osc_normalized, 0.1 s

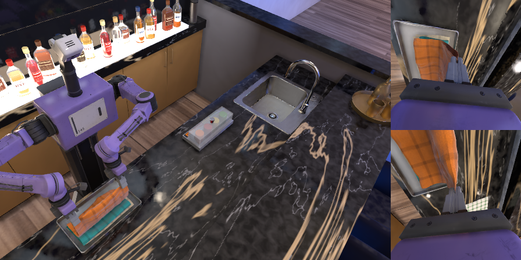R 523 -351 189, 31 0 -95, 95 0 31, 3. L 525 -118 188, 31 0 -95, 95 0 31, 3. Base. Camera 1121 -455 1261, -40 55 -73, 75 65 8

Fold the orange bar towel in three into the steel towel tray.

[0.044, -0.002, -0.042, -0.001, -0.011, 0.000, 0.95, 0.040, 0.000, -0.041, -0.004, -0.009, -0.001, 0.89, 0.000, 0.000, 0.000]
